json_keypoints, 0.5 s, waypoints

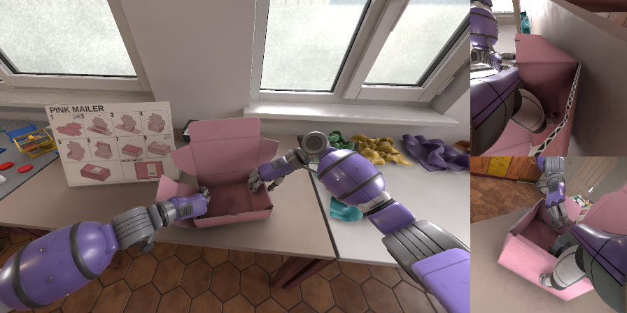R 490 -99 848, -2 18 -98, -13 98 18, 31, tips 15 35 125, 21 80 126, 4 80 126, -12 79 122. L 474 121 838, 84 0 -55, 0 100 0, 0, tips 15 -38 123, 21 -51 126, 7 -49 125, -12 -48 122. Base. Head 0 43. Camera 172 0 1307, 73 0 -68, 0 -100 0
{"right": {"points": [493.1, -119.9, 966.0, 493.7, -123.5, 843.4, 487.2, -74.0, 852.4], "thumb": [15.4, 34.5, 124.5], "index": [20.6, 80.1, 125.8], "middle": [4.1, 80.5, 126.0], "ring": [-12.5, 78.7, 122.1]}, "left": {"points": [373.4, 120.6, 903.6, 473.6, 130.7, 837.6, 473.6, 110.7, 837.6], "thumb": [15.4, -38.2, 123.5], "index": [21.4, -50.9, 125.7], "middle": [7.2, -49.1, 125.3], "ring": [-12.1, -47.6, 121.5]}, "base": [0.0, 0.0, 0.000], "head": [0.002, 0.752]}

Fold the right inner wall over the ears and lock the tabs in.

{"right": {"points": [489.5, -91.6, 952.2, 492.7, -122.1, 832.0, 485.0, -59.7, 832.5], "thumb": [15.4, 16.2, 124.3], "index": [21.6, 74.4, 124.6], "middle": [4.1, 74.5, 125.0], "ring": [-12.4, 77.1, 121.2]}, "left": {"points": [373.9, 122.1, 897.0, 474.9, 132.6, 832.3, 475.0, 112.6, 832.2], "thumb": [18.3, -68.2, 108.5], "index": [18.7, -29.1, 114.8], "middle": [5.2, -41.1, 120.3], "ring": [-12.1, -44.6, 119.5]}}
